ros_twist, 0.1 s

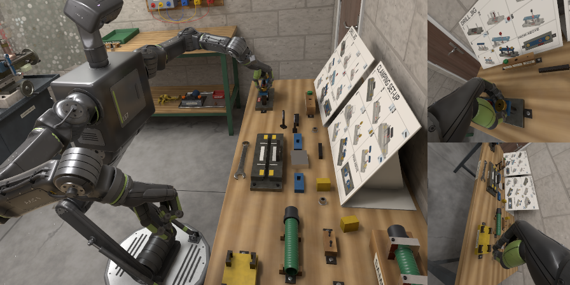R 454 -450 200, 35 -20 -91, 40 91 -4, 0, tips 14 37 123, 19 48 125, 6 44 68, -10 41 60, -22 40 55. L 443 462 98, 0 0 -100, -74 -68 0, 22, tips 15 -29 124, 24 -66 125, 6 -66 124, -10 -41 61, -21 -40 56. Base. Camera 747 -838 703, -34 77 -54, 94 33 -12

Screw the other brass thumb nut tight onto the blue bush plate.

right_twist: {linear: {x: -0.007, y: 0.005, z: 0.005}, angular: {x: 0.00, y: 0.00, z: 0.00}}
right_gripper: {position: 0.000}
right_thumb: {thumb_x: 0.000, thumb_y: 0.000, thumb_z: 0.000}
right_index: {index_x: 0.000, index_y: 0.000, index_z: 0.000}
right_middle: {middle_x: 0.000, middle_y: 0.000, middle_z: 0.000}
right_ring: {ring_x: 0.000, ring_y: 0.000, ring_z: 0.000}
right_little: {little_x: 0.000, little_y: 0.000, little_z: 0.000}
left_twist: {linear: {x: -0.004, y: 0.005, z: 0.005}, angular: {x: -0.04, y: -0.02, z: -1.75}}
left_gripper: {position: 0.006}
left_thumb: {thumb_x: 0.000, thumb_y: 0.000, thumb_z: 0.000}
left_index: {index_x: 0.000, index_y: 0.000, index_z: 0.000}
left_middle: {middle_x: 0.000, middle_y: 0.000, middle_z: 0.000}
left_ring: {ring_x: 0.000, ring_y: 0.000, ring_z: 0.000}
left_little: {little_x: -0.004, little_y: 0.000, little_z: -0.017}
cmd_vel: {linear: {x: 0.000, y: 0.000}, angular: {z: 0.00}}
